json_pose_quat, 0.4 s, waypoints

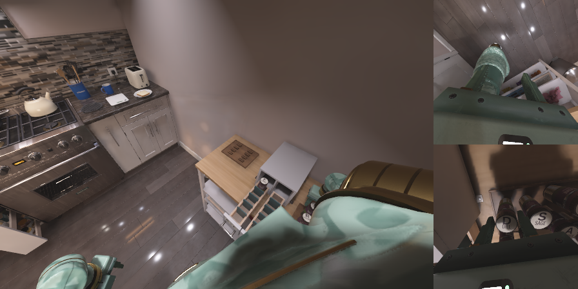R 79 -576 970, -1 1 -100, -94 -35 1, 49. L 271 235 1017, 0 -1 -100, 82 -57 1, 71. Base. Head -31 45. Camera 82 -43 1660, 61 -37 -70, -52 -85 0
{"right": {"position": [0.079, -0.576, 0.970], "rotation": [0.001, 0.821, -0.570, -0.008], "gripper": 0.049}, "left": {"position": [0.271, 0.235, 1.017], "rotation": [0.003, 0.886, 0.463, 0.001], "gripper": 0.071}, "base": [0.000, 0.000, 0.000], "head": [-0.549, 0.782]}

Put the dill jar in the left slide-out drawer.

{"right": {"position": [0.079, -0.576, 0.984], "gripper": 0.031}, "head": [-0.546, 0.781]}
